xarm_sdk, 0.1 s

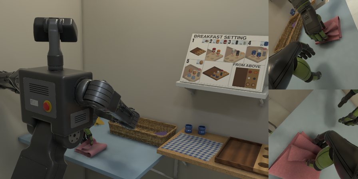R 349 144 37, 1 -30 -95, -3 95 -30, 43, tips 15 17 125, 21 75 126, 4 76 125, -13 76 122, -28 76 110. L 356 316 87, 4 -8 -100, -44 89 -9, 55, tips 15 -12 124, 21 -82 125, 4 -82 125, -13 -82 121, -27 -84 110. Base. Camera -708 -872 707, 81 53 -23, 55 -83 2
right.set_servo_cartesian([349.2, 143.9, 37.2, -162.6, -0.1, -178.1])
right.set_gripper_position(383)
right.move_thumb(15.0, 17.3, 124.7)
right.move_index(20.8, 75.2, 125.6)
right.move_middle(3.8, 75.9, 125.0)
right.move_ring(-12.9, 75.6, 122.4)
right.move_little(-28.3, 75.9, 109.8)
left.set_servo_cartesian([356.2, 315.7, 87.4, -175.0, 0.2, -153.6])
left.set_gripper_position(484)
left.move_thumb(15.0, -12.0, 124.2)
left.move_index(21.1, -81.7, 125.4)
left.move_middle(3.9, -81.7, 124.8)
left.move_ring(-12.5, -82.5, 121.1)
left.move_little(-27.1, -84.2, 109.6)
base.move(0.0, 0.0, 0.0)

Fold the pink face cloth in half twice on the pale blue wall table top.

right.set_servo_cartesian([348.7, 147.3, 55.1, -162.6, 0.0, -178.1])
right.set_gripper_position(422)
right.move_thumb(15.0, 15.3, 124.7)
right.move_index(20.6, 77.4, 124.7)
right.move_middle(3.7, 77.0, 125.0)
right.move_ring(-12.0, 76.7, 121.7)
right.move_little(-27.1, 79.4, 109.4)
left.set_servo_cartesian([356.3, 315.7, 87.5, -175.0, 0.3, -153.6])
left.set_gripper_position(486)
left.move_thumb(15.1, -11.3, 124.2)
left.move_index(21.0, -82.2, 125.3)
left.move_middle(4.0, -81.8, 124.7)
left.move_ring(-12.5, -82.7, 121.1)
left.move_little(-27.0, -84.1, 109.6)
